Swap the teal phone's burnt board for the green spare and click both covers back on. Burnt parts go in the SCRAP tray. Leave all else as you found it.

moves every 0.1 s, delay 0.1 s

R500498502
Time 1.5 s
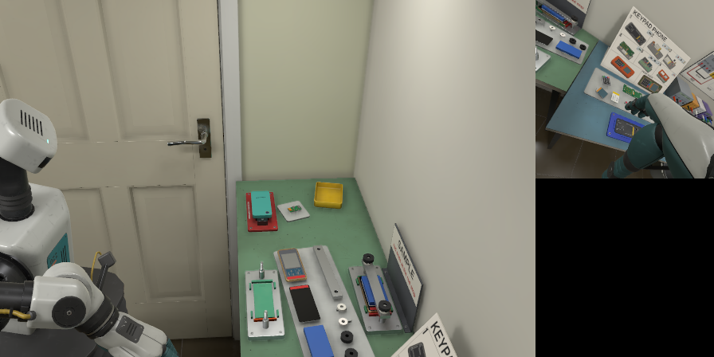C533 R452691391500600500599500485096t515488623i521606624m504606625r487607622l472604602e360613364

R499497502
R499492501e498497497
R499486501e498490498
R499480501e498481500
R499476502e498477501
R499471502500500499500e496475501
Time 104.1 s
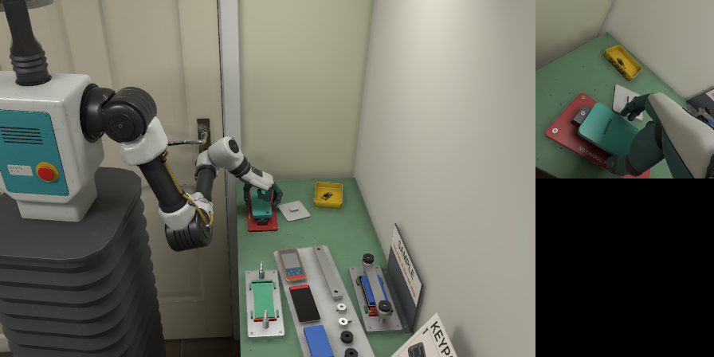C533 R498735579501600500600498508068t515505624i524589625m506588626r490540563l478539556e454699499

Rr500500502l500501503
Rr500500501
R499497500l501499502
R499488500l501499501
R499478500
R499468501
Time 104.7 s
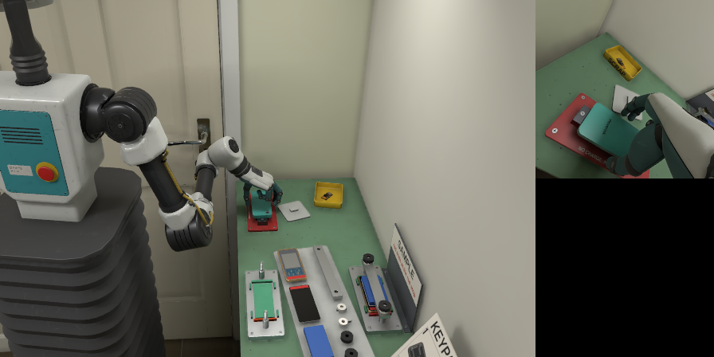C533 R498733579501600501600499508069t515505624i524589625m506588626r490540566l479539560e455699499

R499464501
R499465500
R499471500
R499481500
hold
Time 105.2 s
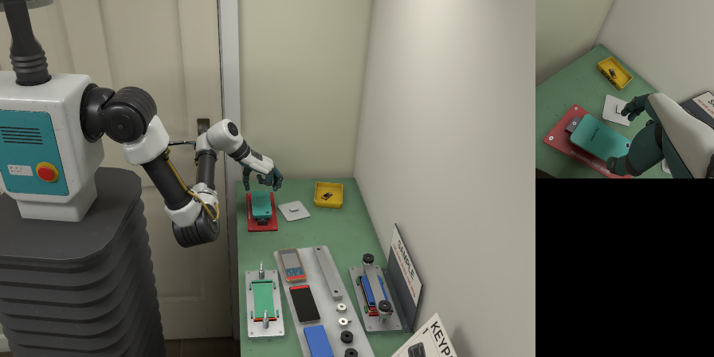C533 R498718579502600501600498508069t515505624i524589625m506588626r490540566l479539560e459697502

hold
R499499500
hold
hold
hold
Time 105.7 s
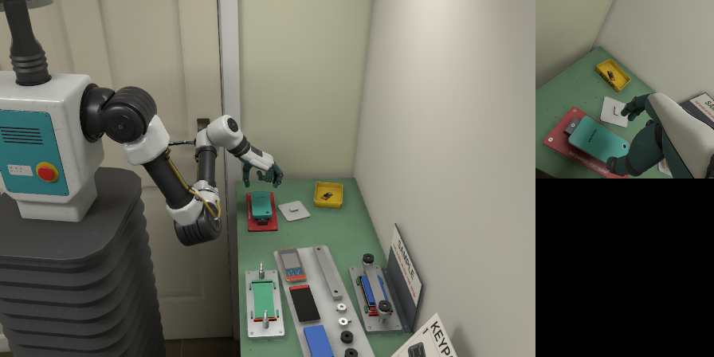C533 R498717579501600500600498508069t515505624i524589625m506588626r490540566l479539560e459697502

hold
hold
hold
hold
hold
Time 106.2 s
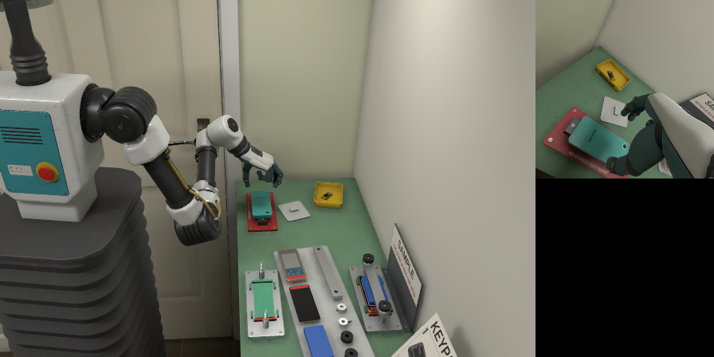C533 R498717579501600500600498508069t515505624i524589625m506588626r490540566l479539560e459697502

done
